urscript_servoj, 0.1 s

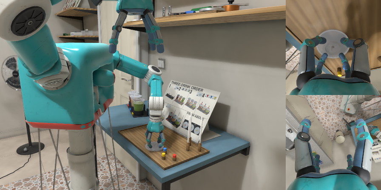R joints 110 92 -64 113 129 -115 -3, 301 -348 527, 0 0 -100, 54 84 0, 126, tips 0 -73 123, 72 0 123, 0 72 123, -72 0 123. L joints 60 38 -87 109 -118 75 143, 335 135 28, -1 1 -100, 56 83 0, 52, tips 0 32 123, 32 0 123, 0 -33 123, -31 0 123. Torso joints 577. Base. Camera 374 -874 549, -10 96 -25, 99 10 0
servoj([1.9216, 1.6098, -1.1200, 1.9642, 2.2489, -2.0025, -0.0479]) # right
rq_move(0) # right
set_thumb([0.000, -0.073, 0.123]) # right
set_index([0.072, 0.000, 0.123]) # right
set_middle([0.000, 0.072, 0.123]) # right
set_ring([-0.072, 0.000, 0.123]) # right
servoj([1.0426, 0.6641, -1.5257, 1.9085, -2.0620, 1.3055, 2.4952]) # left
rq_move(151) # left
set_thumb([0.000, 0.032, 0.123]) # left
set_index([0.032, 0.000, 0.123]) # left
set_middle([0.000, -0.033, 0.123]) # left
set_ring([-0.031, 0.000, 0.123]) # left
set_torso([0.577])
set_base([0.000, 0.000, 0.0000])

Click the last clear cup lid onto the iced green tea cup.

servoj([1.9221, 1.6088, -1.1200, 1.9634, 2.2489, -2.0030, -0.0474]) # right
servoj([1.0413, 0.6625, -1.5269, 1.9051, -2.0603, 1.3053, 2.4936]) # left
rq_move(187) # left
set_thumb([0.000, 0.021, 0.123]) # left
set_index([0.020, 0.000, 0.123]) # left
set_middle([0.000, -0.021, 0.123]) # left
set_ring([-0.020, 0.000, 0.123]) # left
